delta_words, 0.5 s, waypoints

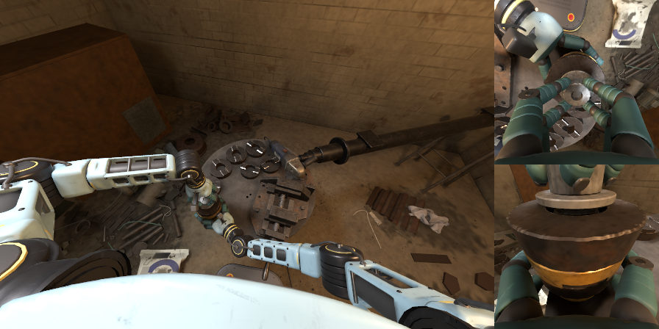R -159 689 261, -67 26 70, 72 0 69, 99, tips 18 -58 132, 19 57 132, -19 48 132, -19 -49 132. L -159 588 263, 0 100 0, -100 0 -3, 16, tips 19 17 129, 19 -16 130, -19 -15 130, -19 15 130. Base. Head 9 54. Camera 1472, 0 81 59, 100 0 0

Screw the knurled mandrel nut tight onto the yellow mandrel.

R right 0 close 15t501526503i499454498m500452490r500547491 L left 1 up 1 cw 57 tipleft 1 close 16t499478489i500536477m500536477r500466478 B500500500
